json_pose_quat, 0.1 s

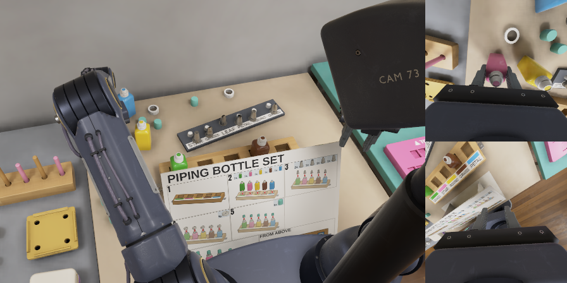R 271 -229 322, 0 0 -100, -49 -87 0, 38. L 608 272 67, 0 0 -100, 18 -98 0, 41. Base. Camera -133 235 951, 59 -21 -78, -28 -96 5
{"right": {"position": [0.271, -0.229, 0.322], "rotation": [0.000, -0.967, 0.254, 0.001], "gripper": 0.038}, "left": {"position": [0.608, 0.272, 0.067], "rotation": [0.001, 0.996, 0.093, -0.002], "gripper": 0.041}, "base": [0.000, 0.000, 0.000]}

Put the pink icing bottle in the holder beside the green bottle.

{"left": {"position": [0.607, 0.267, 0.106], "rotation": [0.001, 0.996, 0.090, 0.000], "gripper": 0.032}}
